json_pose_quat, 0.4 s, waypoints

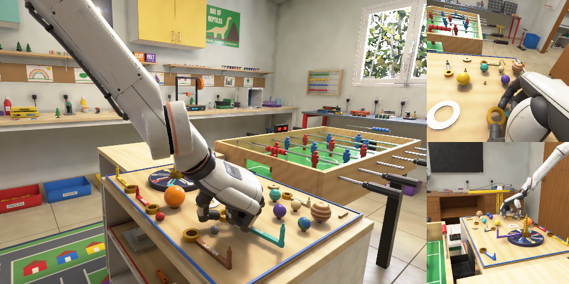R 632 -253 802, 15 35 -92, 91 -42 -1, 18, tips 24 39 154, 25 95 156, 9 61 96, -14 58 85, -30 57 77. Base. Camera 292 -677 1101, 56 80 -21, 82 -57 2
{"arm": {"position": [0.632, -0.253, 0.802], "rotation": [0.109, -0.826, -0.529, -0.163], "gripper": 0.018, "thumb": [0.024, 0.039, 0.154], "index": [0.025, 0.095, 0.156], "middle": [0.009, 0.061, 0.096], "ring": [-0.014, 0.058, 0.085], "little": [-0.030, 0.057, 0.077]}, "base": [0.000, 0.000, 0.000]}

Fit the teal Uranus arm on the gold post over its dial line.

{"arm": {"position": [0.635, -0.220, 0.832], "rotation": [0.147, -0.856, -0.476, -0.141], "gripper": 0.003, "thumb": [0.026, 0.054, 0.149], "index": [0.027, 0.079, 0.150], "middle": [0.009, 0.062, 0.090], "ring": [-0.014, 0.059, 0.080], "little": [-0.030, 0.059, 0.073]}}
